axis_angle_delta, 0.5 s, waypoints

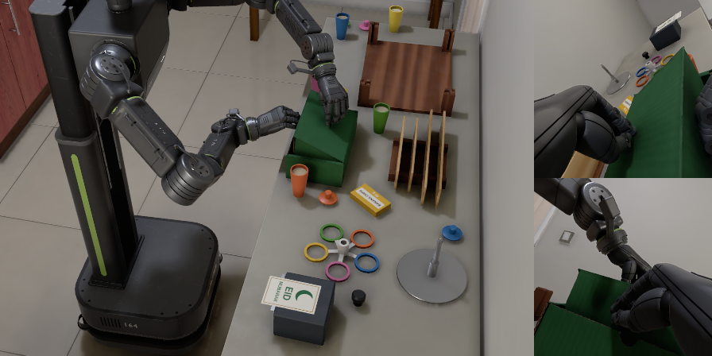R 499 8 98, 70 53 -47, 58 -4 82, 0, tips 12 36 105, 18 43 106, 3 42 105, -10 37 100, -22 42 91. L 590 -12 119, 9 -26 -96, -50 82 -27, 0, tips 12 -38 100, 19 -43 106, 4 -40 105, -11 -42 102, -23 -44 92. Base. Camera 664 -1465 1257, -12 72 -68, 99 16 0

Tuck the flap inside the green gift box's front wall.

right position: -2.7 -1.9 2.0; rotation: -0.32 -0.42 0.85 0.2; thumb: 0.1 0.4 -0.1; index: 0.0 -0.2 -0.1; middle: 0.0 -0.1 -0.1; ring: -0.1 0.5 0.2; little: -0.1 0.1 0.1
left position: -0.5 0.0 -2.4; rotation: 0.11 0.14 -0.98 1.6; thumb: -0.6 0.1 0.1; index: -0.1 0.4 -0.1; middle: 0.0 -0.1 0.1; ring: 0.0 0.0 0.0; little: 0.0 0.0 0.0
base: 0.0 0.0 0.0
